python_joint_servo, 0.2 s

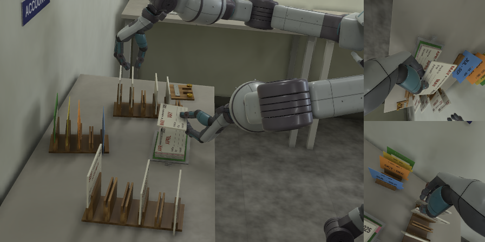R joints 114 41 -74 80 67 -75 34, 916 -230 223, -11 1 -99, 99 8 -11, 15, tips 21 40 153, 34 75 154, 9 75 154. L joints 122 35 -118 123 15 -49 -93, 716 -53 110, 80 -60 1, -4 -4 100, 0, tips 21 -48 152, 30 -65 155, 6 -67 154. Torso joints 406. Base. Camera 710 1671 907, 1 -91 -42, -100 -5 8
right.servo_j([1.984, 0.714, -1.295, 1.392, 1.176, -1.302, 0.594])
right.gripper.move(0.015)
right.move_thumb(0.021, 0.040, 0.153)
right.move_index(0.034, 0.075, 0.154)
right.move_middle(0.009, 0.075, 0.154)
left.servo_j([2.128, 0.612, -2.062, 2.146, 0.267, -0.862, -1.622])
left.gripper.move(0.000)
left.move_thumb(0.021, -0.048, 0.152)
left.move_index(0.030, -0.065, 0.155)
left.move_middle(0.006, -0.067, 0.154)
torso.move(0.406)
base.move(0.000, 0.000, 0.000)

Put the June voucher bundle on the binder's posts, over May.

right.servo_j([1.925, 0.798, -1.261, 1.428, 1.080, -1.113, 0.559])
right.move_thumb(0.021, 0.039, 0.153)
right.move_index(0.034, 0.076, 0.155)
left.servo_j([2.184, 0.593, -2.080, 2.132, 0.442, -0.815, -1.653])
left.move_thumb(0.026, -0.082, 0.136)
left.move_index(0.029, -0.040, 0.142)
left.move_middle(0.007, -0.055, 0.148)
